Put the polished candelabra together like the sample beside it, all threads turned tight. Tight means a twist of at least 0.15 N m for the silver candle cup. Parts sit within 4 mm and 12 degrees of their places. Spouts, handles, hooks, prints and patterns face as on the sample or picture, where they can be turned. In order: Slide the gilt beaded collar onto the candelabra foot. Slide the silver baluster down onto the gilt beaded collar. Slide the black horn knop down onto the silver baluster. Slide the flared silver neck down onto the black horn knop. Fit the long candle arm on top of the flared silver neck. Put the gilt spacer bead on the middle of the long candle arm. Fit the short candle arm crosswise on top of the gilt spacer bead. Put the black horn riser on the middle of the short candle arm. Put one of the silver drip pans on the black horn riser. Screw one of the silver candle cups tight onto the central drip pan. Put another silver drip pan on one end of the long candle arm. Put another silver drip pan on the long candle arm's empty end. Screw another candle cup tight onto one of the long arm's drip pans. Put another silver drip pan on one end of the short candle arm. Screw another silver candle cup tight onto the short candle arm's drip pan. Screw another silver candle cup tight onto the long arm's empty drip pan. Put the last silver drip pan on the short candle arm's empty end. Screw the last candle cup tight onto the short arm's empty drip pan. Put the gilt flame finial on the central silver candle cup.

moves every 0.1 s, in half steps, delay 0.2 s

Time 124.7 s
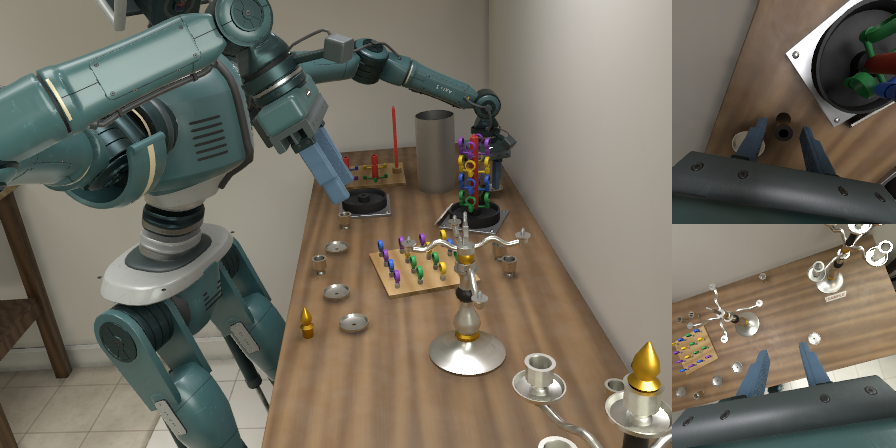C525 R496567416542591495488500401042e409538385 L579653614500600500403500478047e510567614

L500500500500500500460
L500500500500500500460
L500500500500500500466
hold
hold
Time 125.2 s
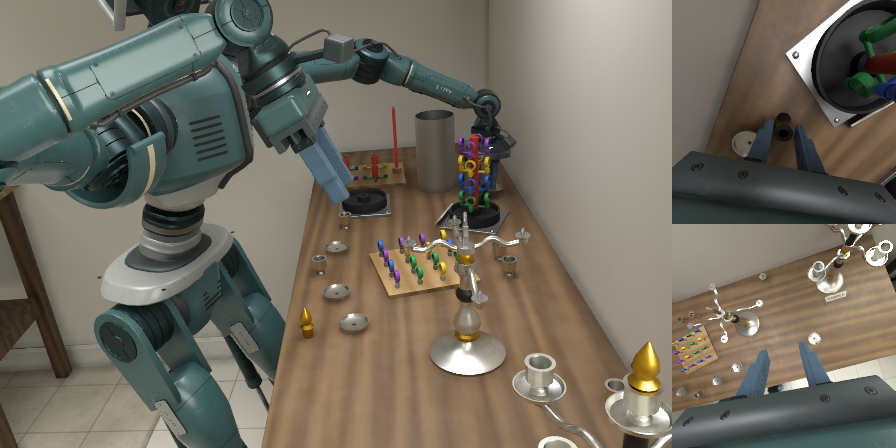C525 R496567416542591495488500401042e409538385 L579653613500600500403500478024e510567614

hold
hold
L500472500
L500442500
L500430500500498500500
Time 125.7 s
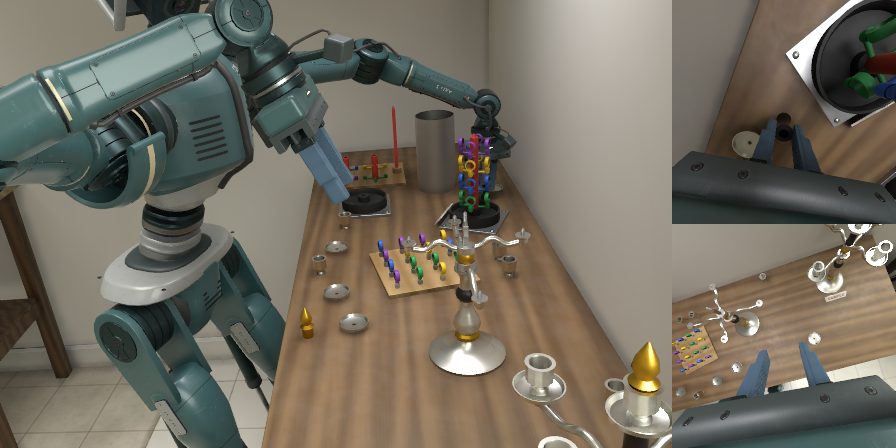C525 R496568416542591495488500401042e409538385 L579651614500600500403500478022e510566615

L500428500
L500418500500498500500
L500408500500496500500
L498400500500496500500
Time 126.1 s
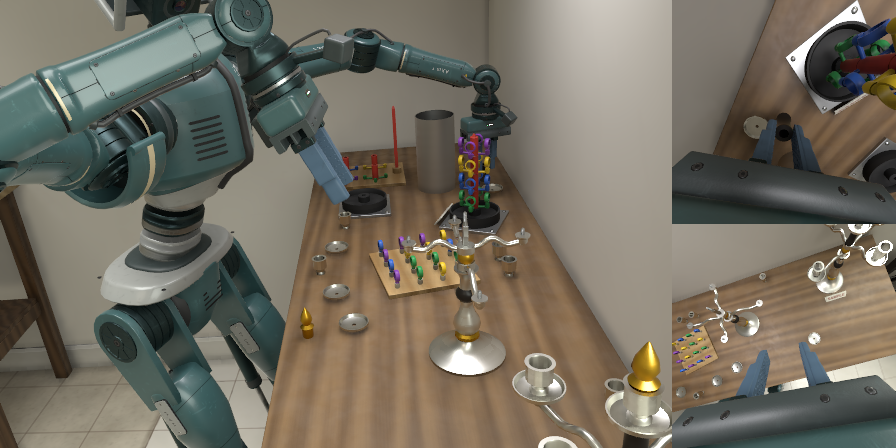C525 R496568416542591495488500401042e409538385 L579634614500600500403500476022e506560620

L500396498500496502500
L500394498500496502500
L500396496500496500500e496466498
L495400484500496500500
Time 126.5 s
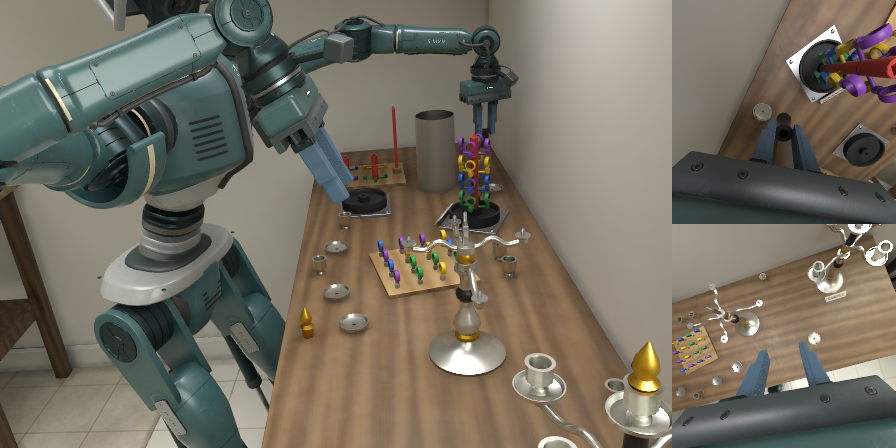C525 R496567416542591495488500401042e409538385 L579611613500600500404500473022e504554621

L490404467500496500500
L483422443
L477442423500496502500
L473464409
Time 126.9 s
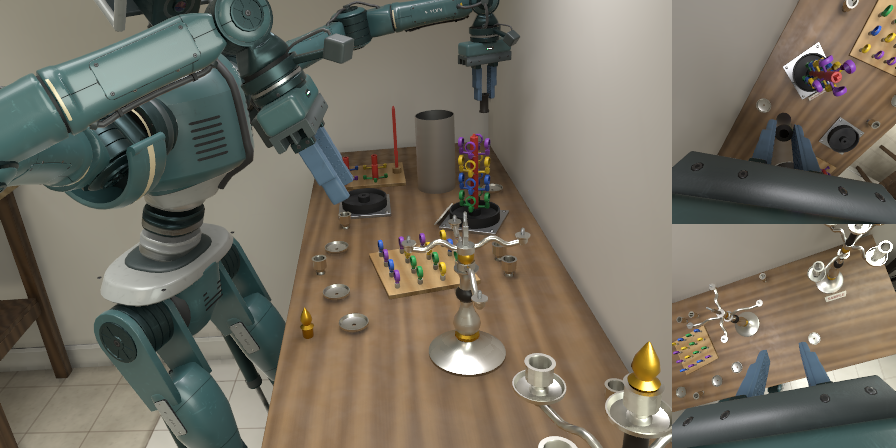C525 R496567416542591495488500401042e409538385 L576590606501600500404501471022e503548621

L470484402500496500500
L470496400
L470500398498496500500e513486483
L470500398498496500500e515480479
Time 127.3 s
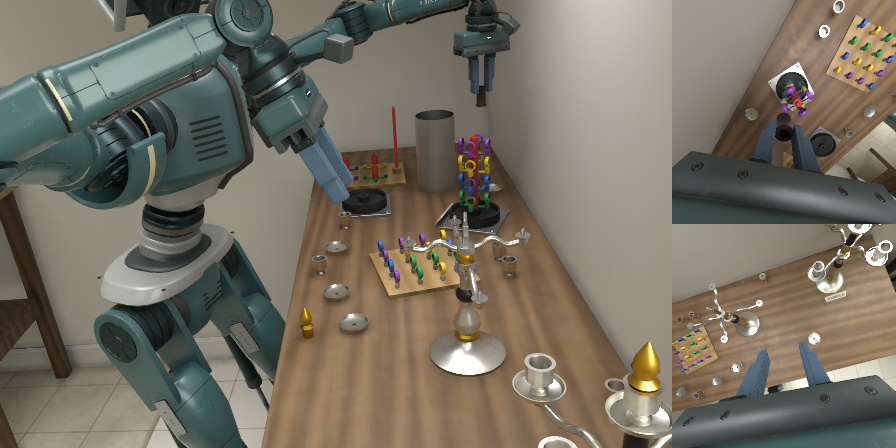C525 R496567416542591495488500401042e409538385 L570585585500600501405500468022e504546619

L470500398500496500500
L470500398500496500500
L470500400498496500500
L470500400498496500500
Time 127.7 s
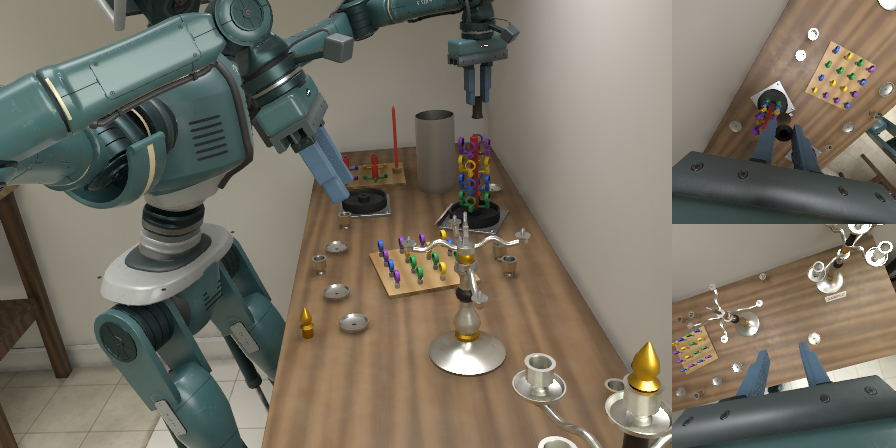C525 R496567416542591495488500401042e409538385 L563585562500600501406501465022e509542613

L470498398500496500500
L470498398500496500500e529478442
L470500398e525476440
L470500400498496500500e524478434
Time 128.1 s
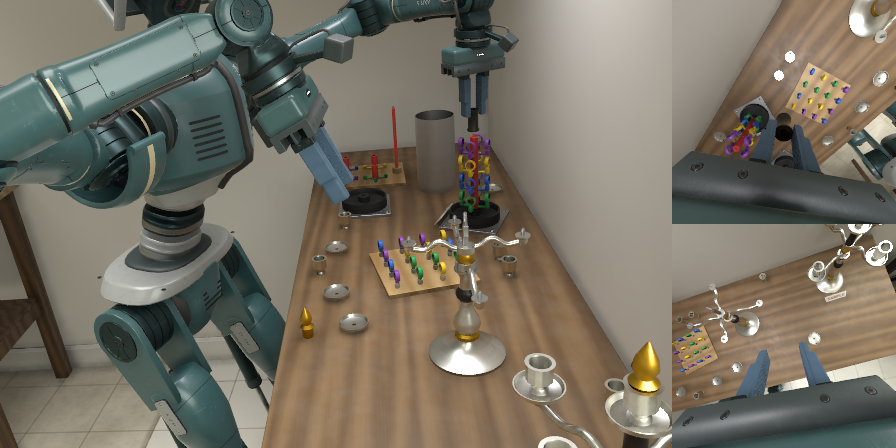C525 R496568416542591495488500401042e409538385 L556585539500600501408500462022e515538602

L470500400
L470500398500496500500
L470500398
L470498400498496500500
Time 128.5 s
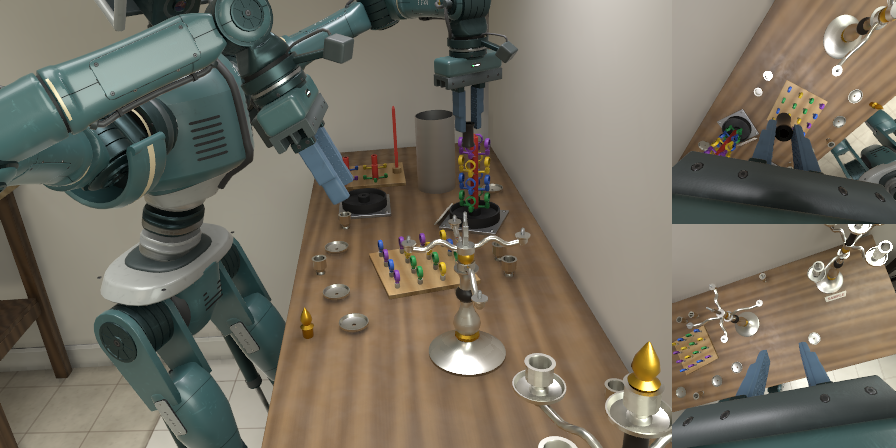C525 R496567416542591495488500401042e409538385 L549585516500600501409500459022e521534586

L470498400498496500500
L470500400500496498500
L470500398500496498500e497488408
L470500398498496500500e491490406
